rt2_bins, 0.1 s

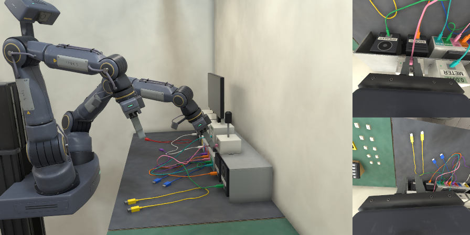R 394 -308 274, 30 7 -95, -21 98 0, 20. L 661 -111 163, 49 0 -87, 1 100 0, 9. Base. Camera 448 -1214 521, 7 97 -22, 100 -8 -4

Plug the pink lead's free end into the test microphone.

0 128 128 128 128 128 128 209 122 128 128 128 128 128 254 128 128 128
